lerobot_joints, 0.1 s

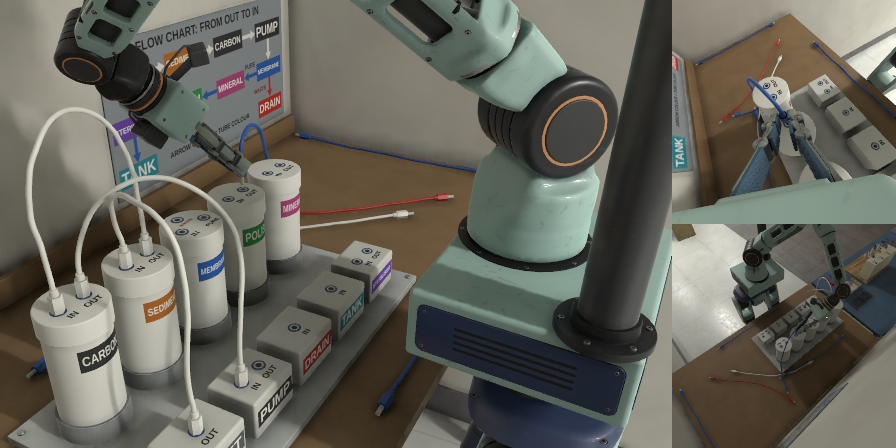R joints -46 46 -43 98 -11 65 120, 480 -45 230, -17 -67 -72, -97 25 0, 14. Torso joints 435. Base. Camera -107 682 626, 43 -77 -48, -87 -49 1
{"j1.pos": -46.3, "j2.pos": 46.3, "j3.pos": -42.7, "j4.pos": 97.6, "j5.pos": -11.2, "j6.pos": 64.6, "j7.pos": 119.7, "grip.pos": 10, "t1.pos": 434.8, "forward.pos": 0.0, "left.pos": 0.0, "turn_left.pos": 0.0}

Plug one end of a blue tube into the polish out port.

{"j1.pos": -46.4, "j2.pos": 46.6, "j3.pos": -42.6, "j4.pos": 98.2, "j5.pos": -11.0, "j6.pos": 63.7, "j7.pos": 120.2, "grip.pos": 0, "t1.pos": 434.8, "forward.pos": -0.1, "left.pos": 0.0, "turn_left.pos": 0.0}
